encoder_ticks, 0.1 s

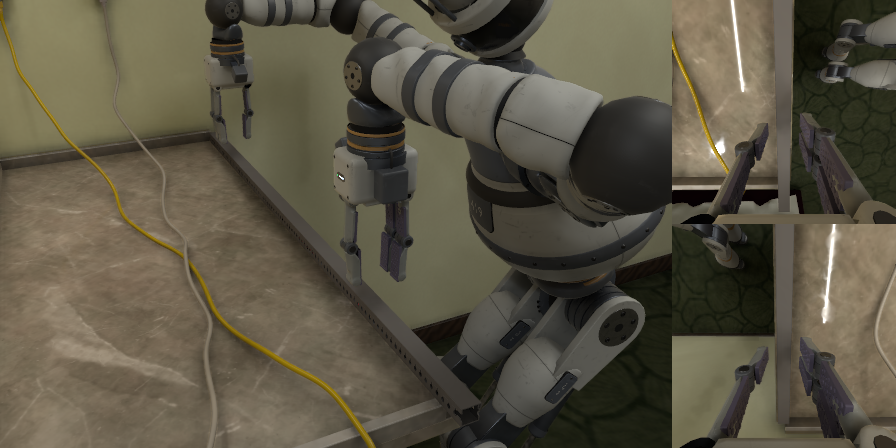R joints 158 58 54 88 -68 -92 102, 447 -368 79, 0 2 -100, 98 20 1, 40. L joints 160 56 70 125 -61 -93 167, 325 218 91, 0 2 -100, -98 -20 0, 40. Torso joints 355. Camera 510 830 471, -20 -87 -45, -97 22 0
3848,2707,2668,3044,1274,996,3204,40,3867,2683,2847,3468,1356,995,3945,40,355

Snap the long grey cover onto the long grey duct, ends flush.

3843,2700,2700,3023,1273,963,3202,40,3882,2675,2858,3445,1378,974,3936,40,355
